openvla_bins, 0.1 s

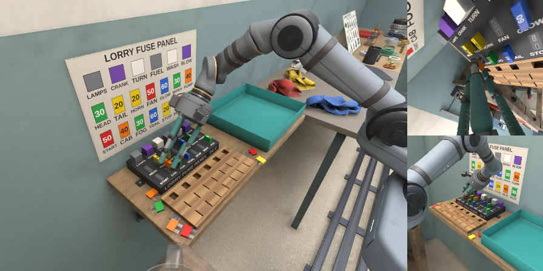R -107 71 662, -47 88 2, 44 21 87, 34. Base. Camera 542, 3 -79 -61

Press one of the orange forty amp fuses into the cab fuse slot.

128 130 129 128 128 128 51 128 128 128
